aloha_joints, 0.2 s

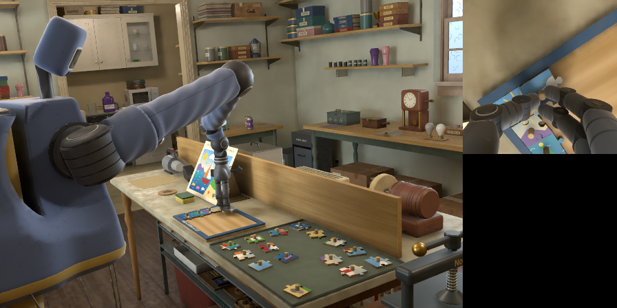R joints 108 -4 -122 82 -60 22 -47, 787 183 52, -1 -2 -100, -73 -69 2, 1, tips 0 -11 176, 15 15 178, -15 8 177. Torso joints 640. Base. Camera -372 -1386 656, 60 78 -20, 78 -62 -8
[1.878, -0.069, -2.135, 1.423, -1.051, 0.385, -0.824, 0.00, 0.000, -0.011, 0.176, 0.015, 0.015, 0.178, -0.015, 0.008, 0.177, 0.640, 0.000, 0.000, 0.000]

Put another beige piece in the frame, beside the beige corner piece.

[1.874, -0.070, -2.137, 1.420, -1.050, 0.381, -0.822, 0.00, 0.000, -0.008, 0.175, 0.015, 0.011, 0.177, -0.015, 0.008, 0.177, 0.640, 0.000, 0.000, 0.000]
